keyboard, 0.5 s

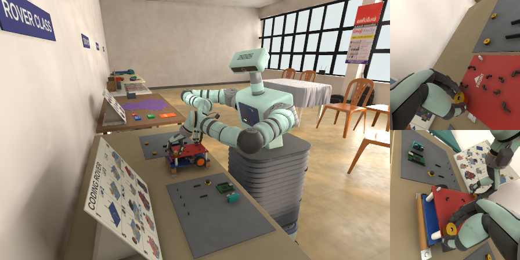R 17 457 1040, 1 100 2, -51 2 -86, 24, tips 13 22 104, 20 58 105, 5 59 105. L -97 456 894, 2 100 0, 100 -2 -8, 17, tips 13 -27 104, 20 -57 105, 5 -56 105. Base. Camera 560, 0 35 94, 100 1 0

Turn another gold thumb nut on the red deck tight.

R> q60 x1 index 0 -1 0 middle 0 -1 0 L> e60 x15 index 0 1 0
